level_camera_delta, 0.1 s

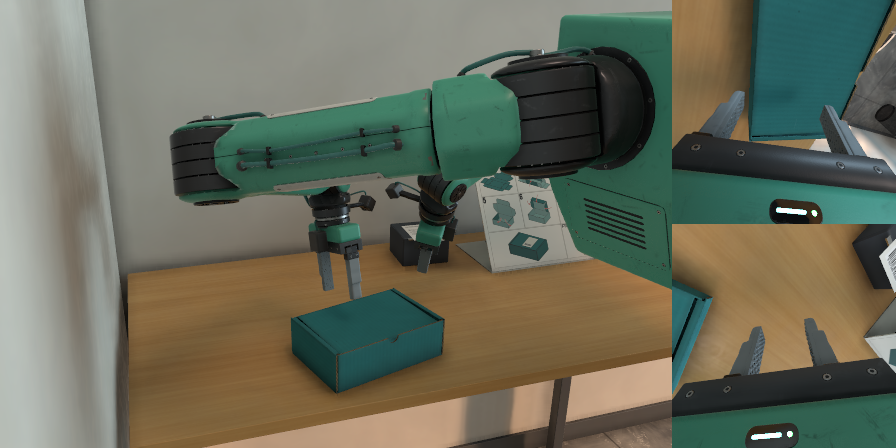R 182 527 1240, -5 91 42, 32 -38 87, 46. L 7 524 1093, 12 97 -19, 51 -23 -83, 87. Base. Camera 649, 0 34 94, 100 0 0

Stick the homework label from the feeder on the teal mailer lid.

R512499556507485494500 L500500500 B500500500
